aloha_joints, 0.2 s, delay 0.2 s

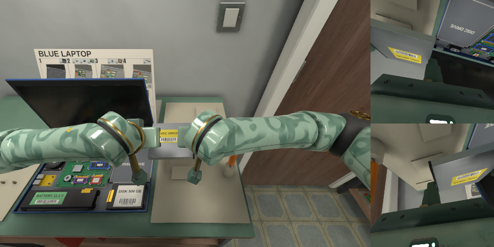R joints 78 22 -84 127 82 -129 -38, 445 -38 129, 62 4 -79, 0 100 6, 0. L joints 71 36 -76 135 78 -126 -48, 444 108 131, 62 -4 -78, 0 100 -6, 0. Torso joints 323. Base. Head -1 47. Camera 151 -1 508, 68 -1 -73, -1 -100 0
[1.234, 0.622, -1.334, 2.361, 1.353, -2.198, -0.835, 0.00, 1.357, 0.384, -1.466, 2.212, 1.426, -2.249, -0.660, 0.00, 0.323, 0.000, 0.000, 0.000, -0.014, 0.825]

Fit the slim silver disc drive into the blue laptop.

[1.081, 0.891, -1.319, 2.438, 1.082, -1.887, -1.084, 0.00, 1.294, 0.162, -1.554, 2.030, 1.310, -2.231, -0.606, 0.00, 0.323, 0.000, 0.000, 0.000, -0.016, 0.826]
